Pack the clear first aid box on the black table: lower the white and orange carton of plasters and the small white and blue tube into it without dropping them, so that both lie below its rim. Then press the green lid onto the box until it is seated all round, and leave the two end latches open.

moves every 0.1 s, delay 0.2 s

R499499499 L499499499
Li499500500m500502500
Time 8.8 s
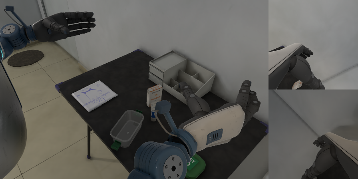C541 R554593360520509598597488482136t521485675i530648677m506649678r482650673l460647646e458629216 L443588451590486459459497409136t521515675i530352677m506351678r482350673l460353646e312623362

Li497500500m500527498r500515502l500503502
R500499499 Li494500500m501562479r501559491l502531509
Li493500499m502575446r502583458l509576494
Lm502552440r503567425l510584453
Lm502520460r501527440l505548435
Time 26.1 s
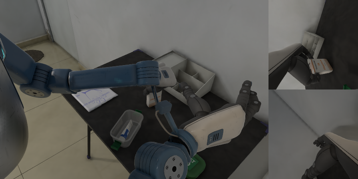C541 R554593359520509598597488482136t521485675i530648677m506649678r482650673l460647646e458629216 L522661435472582550413500451042t521478677i522390678m509439593r486442583l469441575e404628410

L499494500m500498498r499498498l500499498
L498487500499501499500
L496478499497503498500e497497509
L493470497492506497500e491497513
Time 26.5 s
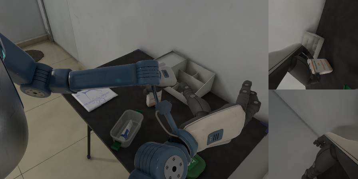C541 R555593359520509598597488482136t521485675i530648677m506649678r482650673l460647646e458629216 L522659435472582550413500451043t521478677i522390678m509437590r486440580l469440572e404628410

L490465494487510495500e483497515
L485465490481514493500e474499516
L481470485476518492500
L477476481473520493500
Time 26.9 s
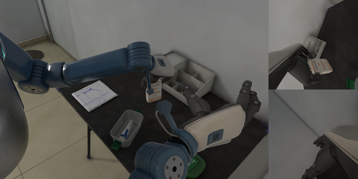C541 R555593359520509598598488482136t521485675i530648677m506649678r482650673l460647646e457629216 L519647432484591539407499464043t521478677i522390678m509436589r486440580l469440572e397627415

L475483478472520494500
L474490475471520496500
L474496473470520499500
L475501473470521501500
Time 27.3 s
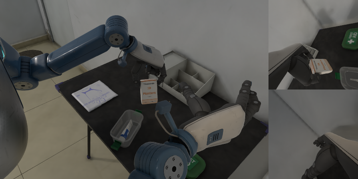C541 R554593359520509598598487482136t521485675i530648677m506649678r482650673l460647646e458629216 L511641421498600505400499492043t521478677i522390678m509436589r485440580l469440572e383627420

L476508474470521503500
L479513475470520505500
L483518478471519507500
L487520482475518507500
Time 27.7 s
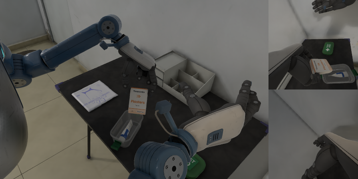C541 R554593359520509598597487482136t521485675i530648677m506649678r482650673l460647646e458629216 L501643408491594467402499522043t521478677i522390678m509436589r485440580l469440572e377626422

L490520487480515506500
L493517490486510505500
L496513494492505504500
L497508497496502502500
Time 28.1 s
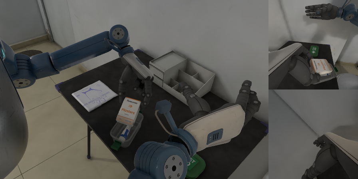C541 R554593360520509598597488482136t521485675i530648677m506649678r482650673l460647646e458629216 L496651400475580446409500542043t521478677i522390678m509436589r485440580l469440572e382626421

hold
L499500499
hold
hold
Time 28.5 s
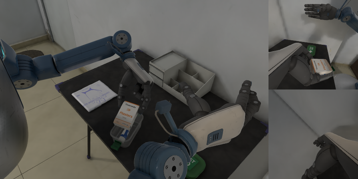C541 R554593359520509598597488482136t521485675i530648677m506649678r482650673l460647646e458629216 L496653400473578443410500543043t521478677i522390678m509436589r485440580l469440572e383626421

hold
hold
L500499499
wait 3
L499500500
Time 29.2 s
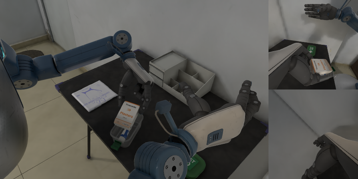C541 R554593359520509598597488482136t521485675i530648677m506649678r482650673l460647646e458629216 L496653399473578443410500543043t521478677i522390678m509436589r485440580l469440572e383626421

L499501499501501500500
L499504499
L499505498501501500500e504501497
L499508499501501500500e504502496
L500509498
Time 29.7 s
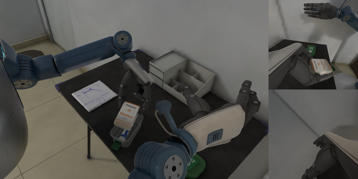C541 R554593359520509598597488482136t521485675i530648677m506649678r482650673l460647646e458629216 L496654399472578444410499544043t521478677i522390678m509436589r485440580l469440572e384626420

L499512499501500501500
L499513499
L498513499
L498513499
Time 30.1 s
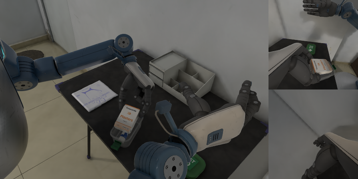C541 R554593359520509598597488482136t521485675i530648677m506649678r482650673l460647646e458629216 L496659399471579445411498545043t521478677i522390678m509436589r485440580l469440572e384627419

L498511497
L497508496t500492499i500508499
L497504496t500497500i500503500
L498501498t500501500i500499500
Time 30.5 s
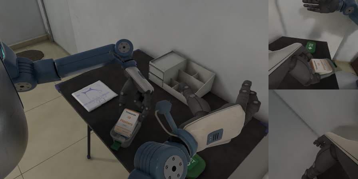C541 R554593359520509598597488482136t521485675i530648677m506649678r482650673l460647646e458629216 L496664398471578445411498545043t521478677i522390678m509436589r485440580l469440572e383628418

L499500498
Lt500501500i500499500
hold
L499499500t500503500i500497500
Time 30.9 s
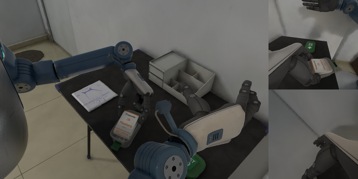C541 R554593359520509598597488482136t521485675i530648677m506649678r482650673l460647646e458629216 L495665397471579446411498545046t521480677i521388678m509436589r485440580l469440572e383628417

Lt501504500i501495500
hold
Lt500501500i500498500m500500501r500500501l500500501
L499498500i500501500m500501507r501503504l499500504
L499493500t500499500i499501500m500501508r501502509l500503507
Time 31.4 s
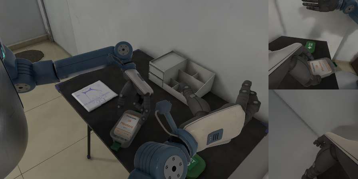C541 R554593359520509598597488482136t521485675i530648677m506649678r482650673l460647646e458629216 L495665397471579446411498545052t522484677i522384678m509436589r486440580l469440572e383628417

L497487501m500500509r500501506l502505506
L489486505m500500508r500501503l502503505
L481489510m500501507r499500503l502502504
L475496513r500500503l501500503
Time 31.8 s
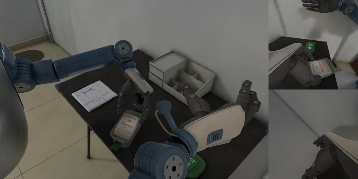C541 R554593359520509598597488482136t521485675i530648677m506649678r482650673l460647646e458629216 L495662397471579446411498545051t521483677i521385678m509437600r486442587l469444580e381628419

L474502513r500500503l500500503
L480508507r500500503
L489511501r500500503
L495512496
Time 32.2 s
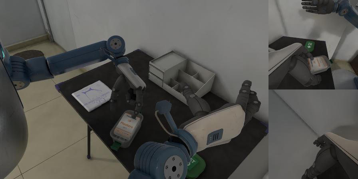C541 R554593359520509598597487482136t521485675i530648677m506649678r482650673l460647646e458629216 L485661402471579446411498545050t521483677i521385678m509438605r486443591l470445584e373627420

L497511495
L496513495
L496514496
L496514497
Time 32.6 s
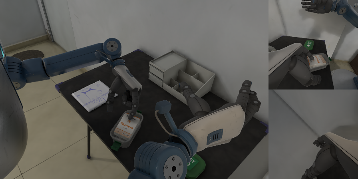C541 R554593359520509598597487482136t521485675i530648677m506649678r482650673l460647646e458629216 L484664401473579445410500545050t521483677i523384678m509438605r486443594l469445584e371628419

Li496502500
L496510497i496502500
L496505497
L496494497i495503500
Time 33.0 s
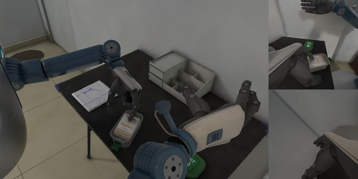C541 R554593359520509598597487482136t521485675i530648677m506649678r482650673l460647646e458629216 L484665401475578443410503544051t521483677i525384678m509438605r486443594l469445584e371628418

L497482498i494503500
L498475499i496504500
L499474499i501500500
L499484499
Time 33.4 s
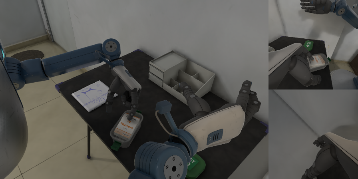C541 R555593360520509598597488482136t521485675i530648677m506649678r482650673l460647646e458629216 L483661401472579445410499545049t521483677i519386678m509438605r486443594l469445584e371627420

Li502499500
Li501499500
hold
hold
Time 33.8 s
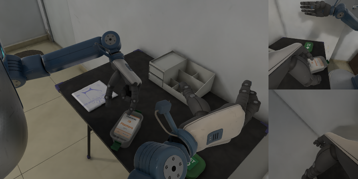C541 R554593359520509598597487482136t521485675i530648677m506649678r482650673l460647646e458629216 L483655401471579446411498545050t521483677i521385678m509438605r486443594l469445584e371626421

L503502500
L507505502e511501497
L513510503
L516514504
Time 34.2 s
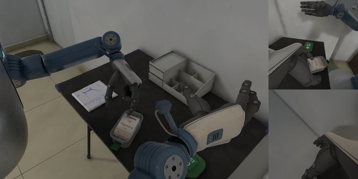C541 R554593359520509598597487482136t521485675i530648677m506649678r482650673l460647646e458629216 L484656401471579445411498545050t521483677i521385678m509438605r486443594l469445584e373627421

L513516503
L507515502501500499500
L502512500
L500510500
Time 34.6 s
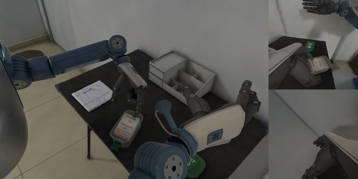C541 R555593359520509598597488482136t521485675i530648677m506649678r482650673l460647646e458629216 L489662403470578445411498545050t521483677i521385678m509438605r486443594l469445584e378627420

L498509499
L497510499
L497511498
L498507499
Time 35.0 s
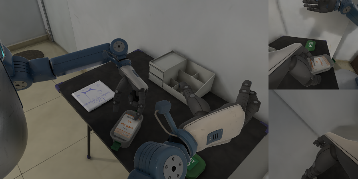C541 R554593359520509598597487482136t521485675i530648677m506649678r482650673l460647646e457629216 L490665403472579445411499545050t521483677i522385678m509438605r486443594l469445584e378627419

hold
Li498499500
hold
hold
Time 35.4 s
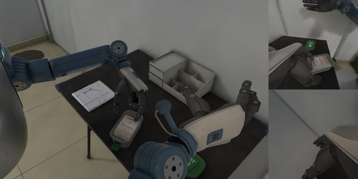C541 R554593359520509598597487482136t521485675i530648677m506649678r482650673l460647646e458629216 L490667403473579445411501545050t521483677i522385678m509438605r486443594l469445584e378628419

L497501498i498499500
L497497498i497499500
L498489499
L500479499501499501500
L504471496501494500500i501500500
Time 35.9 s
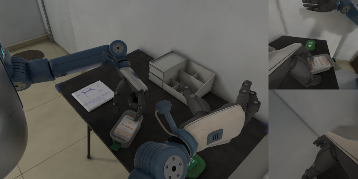C541 R554593359520509598597488482136t521485675i530648677m506649678r482650673l460647646e458629216 L489665402472579445411499545050t521483677i520384678m509438605r486443594l469445584e377627419

L508470491502489500500t500502500i502498500
L516474484503483500500t500505500i502495500
L525480478504477499500t500508500i501492500e495512475
L534489470505473498500t500510500i500490500e499517463
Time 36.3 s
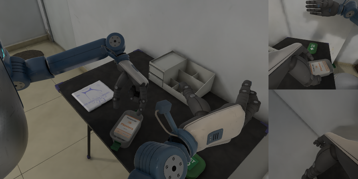C541 R554593359520509598597487482136t521485675i530648677m506649678r482650673l460647646e458629216 L494654400480581444405498532053t521485677i521382678m509438605r486443594l469445584e375628418

L540495465505472498500t500511500i500490500e505519455
L544500462505473499500t500511500i500490500
L546504461505473499500t500509500i500492500e514511466
L547507460506473500500t500505500e515503486
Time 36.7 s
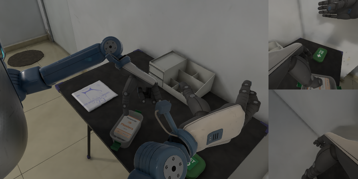C541 R554593359520509598597488482136t521485675i530648677m506649678r482650673l460647646e458629216 L511652387501584446400497494073t521498677i521369678m509438605r486443594l469445584e377635402

L545511460506473500500e520499496
L542516462506473500500e525501489
L539521465506474500500e528502482
L531523470505477500500e526503476
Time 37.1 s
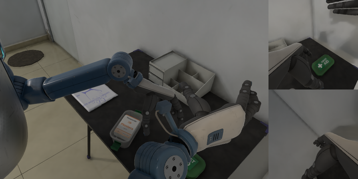C541 R554593359520509598597488481136t521485675i530648677m506649678r482650673l460647646e458629216 L531657372518588456409497458081t521503677i521364678m509438605r486443594l469445584e386636397

L524522477504482500500e521504469
L514519485503488500500e512504471
L507513492502494500500
L502507497
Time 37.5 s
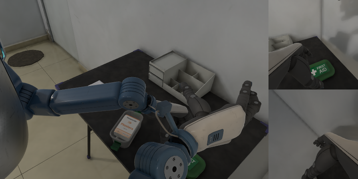C541 R555593359520509598597488481136t521485675i530648677m506649678r482650673l460647646e458629216 L542666363527590467423499436081t521503677i521364678m509438605r486443594l469445584e395637387

hold
hold
hold
L499504499t500499500i500502500
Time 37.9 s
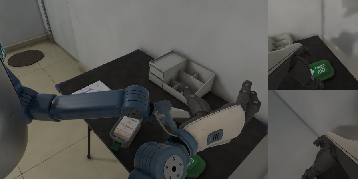C541 R554593359520509598597488482136t521485675i530648677m506649678r482650673l460647646e457629216 L543668363527591468424500435081t521503677i521364678m509438605r486443594l469445584e395637385

L499509498t500496500i500504500
L499516498500499500500i500505501r500500499
L500520497t500500499i500501500r499500500
L500521497t499500500i500501500
L500518498t500495501i500505501m500500498r500500499l501500499
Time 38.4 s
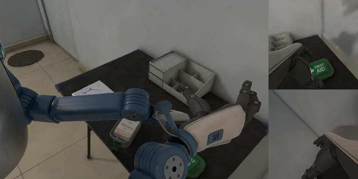C541 R554593359520509598597488482136t521485675i530648677m506649678r482650673l460647646e458629216 L543673362527591468425500434075t521500677i521369678m509438605r486443593l469445584e394638383

L500512499t500497500i500501500m500500501r500500501l501500500
L500508500t500495500i500503500r500500501
Lt500494499i500504499
Lt500490500i500508500
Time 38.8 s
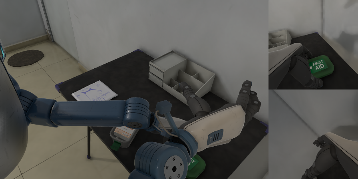C541 R554593359520509598597488482136t521485675i530648677m506649678r482650673l460647646e458629216 L544680361527591468425500434071t521497677i522371679m509438605r486443594l470445584e394638381

Lt500499500i499500500
Lt500493500i500506500m500500498r500500498l500500499
Lt500487500i501512500m500501495r500500496l501500496
L498498500t500483500i501516500r500500496
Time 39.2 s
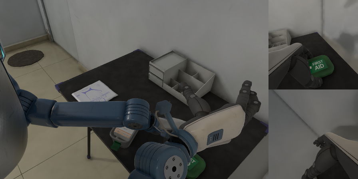C541 R554593359520509598597488482136t521485675i530648677m506649678r482650673l460647646e458629216 L544680361528591468425500434064t522492676i521375678m509438605r486443593l470445584e394638381

L498493500m500500495r500500496l501499496
L496484502500503500500t500483500i501516500m500500495r500500496l501499496e502498511
L494475504500506500500m500500495r500499496e501497522
L487468509500512500500m500500496r500499496l500499497
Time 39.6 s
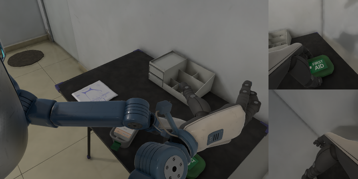C541 R555593359520509598597488482136t521485675i530648677m506649678r482650673l460647646e458629216 L544677361527591468424500435061t522490677i522377678m509439598r486443588l470444579e394638382

L479465513500518500500m500500496r500499496l500499497
L469465520500524500500m500500496r500499496l500499497
L461469524499528500500
L455475527499530500500m500499497r499499497l500499498
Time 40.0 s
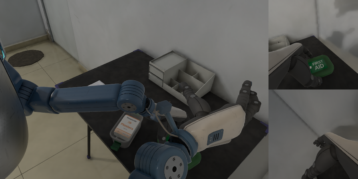C541 R554593359520509598598488482136t521485675i530648677m506649678r482650673l460647646e458629216 L536665366520591464412501453061t522490677i522376678m509439593r486442583l470443575e390634400

L451480528499530500500
L449485529498529500500m500498498r499498498l500499498
L449489530498529501500
L451496529498529501500
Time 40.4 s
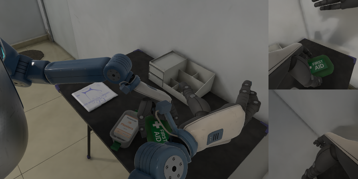C541 R554593359520509598597488482136t521485675i530648677m506649678r482650673l460647646e458629216 L516657376504591460400501492061t522490677i522376678m509437590r486441580l469441573e378622429

L455500526499529501500
L462505521499526501500
L471507517499522501500
L481507510498515502500
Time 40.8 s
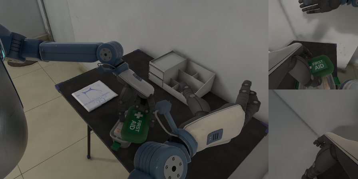C541 R554593359520509598597487482136t521485675i530648677m506649678r482650673l460647646e458629216 L497657386489591461404501529062t522490677i522376678m509437589r485440579l469441572e369608446

L489506505499509502500
L495503502
hold
hold
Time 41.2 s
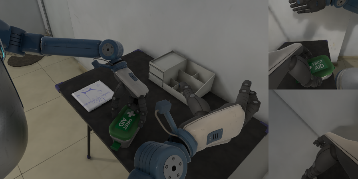C541 R554593360520509598597487482136t521485675i530648677m506649678r482650673l460647646e458629216 L491660390482591462410500543062t522490677i522376678m509437589r485440579l469441572e369606448

L499499499
Lt502484499i500517499m500499500r500499500
hold
L499499499
hold
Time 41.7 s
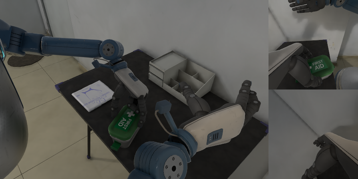C541 R554593359520509598597487482136t521485675i530648677m506649678r482650673l460647646e458629216 L491660390481591462410500543062t522490677i521377678m509436589r486440580l469441572e369606448

hold
L500500499501500501500
L500501498502500502500
L501503497504500503500
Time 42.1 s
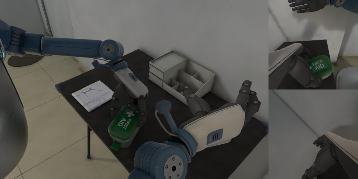C541 R554593359520509598597487482136t521485675i530648677m506649678r482650673l460647646e458629216 L491660390481591463410499543063t523490677i521377678m509436589r486439580l469441572e370606448

L501504496505501504500
L501505497504501503500
L501505498504500502500t499483500i501515500
L500506500502500501500
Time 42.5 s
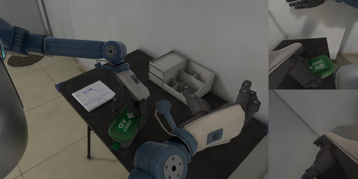C541 R554593359520509598597488482136t521485675i530648677m506649678r482650673l460647646e458629216 L492662389476591468410492544063t523490677i521377678m509436589r486439580l469441572e374606448

L499505500
L498504503
L498502504
L498501504
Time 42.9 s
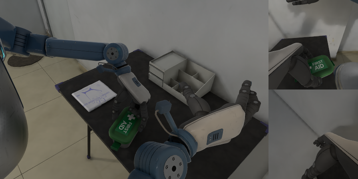C541 R554593359520509598597488482136t521485675i530648677m506649678r482650673l460647646e458629216 L491664389475592469411490544063t522490677i521377678m509436589r486439580l469441572e374607448

L498500503499500499500
L498501503498500498500
L498502504497499498500
L497503503496499497500
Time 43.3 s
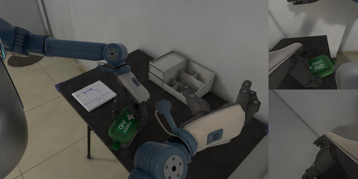C541 R554593359520509598597488482136t521485675i530648677m506649678r482650673l460647646e458629216 L491665391476592468411492544062t522490677i521377678m509436589r486439580l469441572e373606448

L498503503496500497500t500488500i501512500
L498503501497500498500t500496500i500504500
L499502500498500499500t500501500i500499500
L499500500499500499500
